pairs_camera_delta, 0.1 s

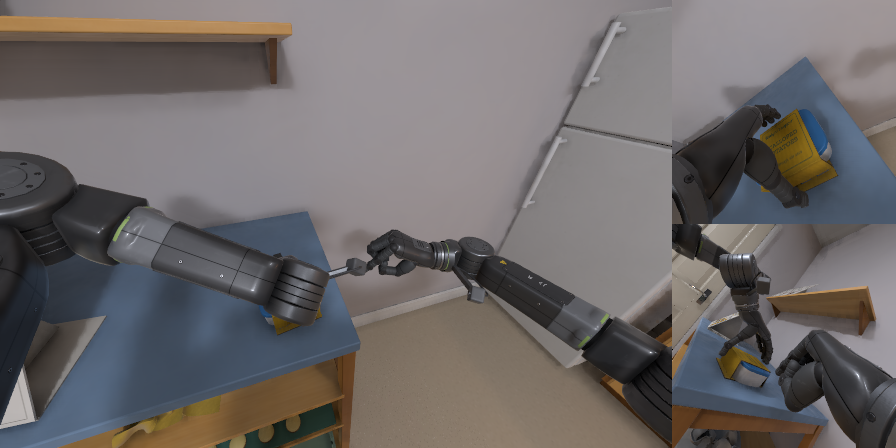R 69 95 520, -82 45 36, -57 -70 -44, 0, tips 21 44 80, 18 48 125, 6 44 74, -10 40 67, -22 39 60. L -93 149 518, -7 70 71, 41 67 -62, 96, tips 15 22 117, 21 -115 118, 4 -116 119, -13 -117 116, -28 -111 98. Base. Head 5 28. Camera 1325, -1 -82 -57

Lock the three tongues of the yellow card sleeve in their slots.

R: position x=+0 y=+0 z=+0 thumb thumb_x=+0 thumb_y=+0 thumb_z=+0 index index_x=+0 index_y=+0 index_z=+0 middle middle_x=+0 middle_y=+0 middle_z=-1 ring ring_x=+0 ring_y=+0 ring_z=+0 little little_x=+0 little_y=+0 little_z=+0 | L: position x=+6 y=+7 z=-9 rotation rx=-1.0 ry=+0.2 rz=-0.3 thumb thumb_x=+0 thumb_y=+0 thumb_z=+0 index index_x=+0 index_y=-1 index_z=+0 middle middle_x=+0 middle_y=-1 middle_z=-1 ring ring_x=+0 ring_y=+0 ring_z=+0 little little_x=-1 little_y=-2 little_z=-2 | base forward=+0 left=+0 turn_left=+0.0
